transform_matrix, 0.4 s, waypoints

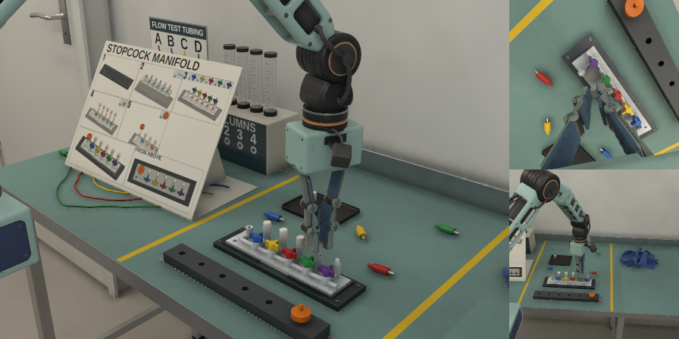R 452 -287 72, 0 0 -100, -92 38 1, 12. Base. Camera -179 -740 520, 67 62 -40, 68 -73 -1
matrix: -0.383 -0.924 -0.004 0.452 -0.924 0.383 0.005 -0.287 -0.003 0.006 -1.000 0.072; gripper: 0.012
base: 0.000 0.000 0.000

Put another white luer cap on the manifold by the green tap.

matrix: -0.956 -0.292 -0.002 0.452 -0.292 0.956 0.002 -0.286 0.002 0.002 -1.000 0.068; gripper: 0.000
